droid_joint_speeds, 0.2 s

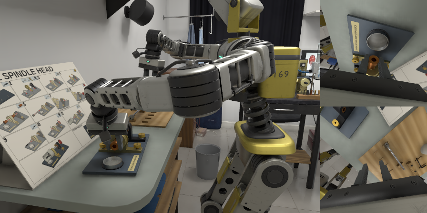R joints 92 42 -76 117 -91 100 16, 404 -140 1050, 15 0 -99, 84 -53 12, 33. L joints 79 61 -89 98 -75 67 125, 453 225 923, 2 -43 -90, 100 5 0, 27. Torso joints 426. Base. Camera 216 874 1229, 13 -96 -26, -99 -13 -2

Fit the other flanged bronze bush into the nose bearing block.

[0.00, 0.01, 0.00, 0.00, 0.00, 0.00, 0.00, 0.70, 0.01, -0.02, 0.00, 0.03, -0.02, -0.01, 0.06, 1.00, 0.000, 0.000, 0.000, 0.00]
